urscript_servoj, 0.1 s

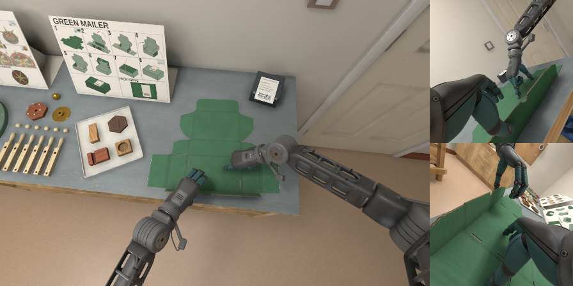R joints 35 42 -70 94 78 -46 -57, 423 -95 832, 6 1 -100, -1 100 1, 68, tips 13 -14 122, 18 106 124, 5 33 83, -9 30 78. L joints -36 13 -21 123 19 -21 -23, 341 55 893, 40 -25 -88, -74 47 -47, 57, tips 16 -8 124, 21 -80 125, 4 -80 125, -12 -81 122. Torso joints 640. Base. Head 0 69. Camera 216 0 1618, 36 0 -93, 0 -100 0
servoj([0.6023, 0.7254, -1.2157, 1.6338, 1.3631, -0.8015, -0.9873]) # right
rq_move(74) # right
set_thumb([0.013, -0.014, 0.122]) # right
set_index([0.018, 0.106, 0.124]) # right
set_middle([0.005, 0.033, 0.083]) # right
set_ring([-0.009, 0.030, 0.078]) # right
servoj([-0.6242, 0.2252, -0.3610, 2.1382, 0.3241, -0.3675, -0.3967]) # left
rq_move(102) # left
set_thumb([0.016, -0.008, 0.124]) # left
set_index([0.021, -0.080, 0.125]) # left
set_middle([0.004, -0.080, 0.125]) # left
set_ring([-0.012, -0.081, 0.122]) # left
set_torso([0.640])
set_base([0.000, 0.000, 0.0000])
set_head([-0.0009, 1.1997])

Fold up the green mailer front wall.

servoj([0.5882, 0.7228, -1.2235, 1.6152, 1.3711, -0.7967, -1.0079]) # right
rq_move(114) # right
set_thumb([0.017, -0.011, 0.124]) # right
set_index([0.021, 0.104, 0.125]) # right
servoj([-0.4347, 0.3299, -0.4046, 2.1053, 0.4430, -0.5455, -0.3869]) # left
rq_move(147) # left
set_thumb([0.013, -0.019, 0.124]) # left
set_index([0.021, -0.081, 0.125]) # left
set_torso([0.639])
set_base([0.000, 0.000, -0.0001])
set_head([0.0019, 1.1991])
